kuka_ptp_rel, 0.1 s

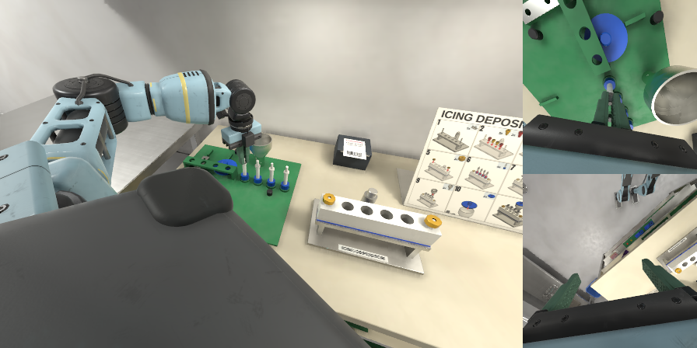R joints 4 131 41 106 -44 98 -141, 349 -314 1305, 0 0 -100, 0 100 0, 110. L joints 112 78 -103 97 90 -83 -77, 430 502 979, 0 0 -100, 99 -10 0, 7. Torso joints 482. Base. Head 48 43. Camera 114 62 1410, 49 55 -68, 75 -67 0

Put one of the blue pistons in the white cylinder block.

L: PTP_REL {A1 0.96, A2 0.15, A3 1.10, A4 0.15, A5 0.41, A6 -2.00, A7 -0.01}
L: GRIP(0.0)
